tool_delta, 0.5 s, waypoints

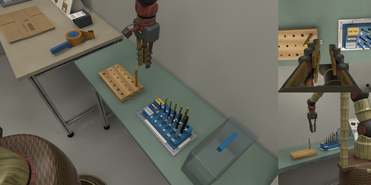R 23 489 567, 0 100 -1, 60 -1 -80, 20. Camera 1576, -1 77 64, 100 1 0

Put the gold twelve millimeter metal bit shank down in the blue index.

R497445559501500499500
